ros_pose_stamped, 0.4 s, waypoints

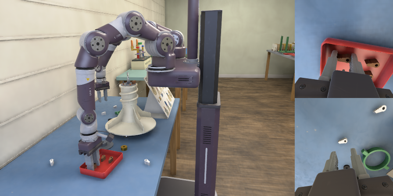R 547 -157 109, 1 0 -100, -66 -76 -1, 32. L 296 436 20, -1 -1 -100, -10 -99 1, 31. Base. Camera -159 1135 548, 28 -92 -29, -96 -28 -4
right_pose: {position: {x: 0.5470, y: -0.1575, z: 0.1087}, orientation: {x: -0.937, y: 0.350, z: -0.002, w: 0.002}}
right_gripper: {position: 0.0320}
left_pose: {position: {x: 0.2964, y: 0.4358, z: 0.0205}, orientation: {x: 0.999, y: -0.051, z: -0.004, w: 0.004}}
left_gripper: {position: 0.0308}
base: {forward: 0.0000, left: 0.0000, turn_left: 0.000}

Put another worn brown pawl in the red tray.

right_pose: {position: {x: 0.5467, y: -0.1577, z: 0.1088}, orientation: {x: -0.937, y: 0.350, z: -0.002, w: 0.002}}
left_pose: {position: {x: 0.2960, y: 0.4348, z: 0.0196}, orientation: {x: 0.999, y: -0.051, z: -0.003, w: 0.002}}
left_gripper: {position: 0.0458}
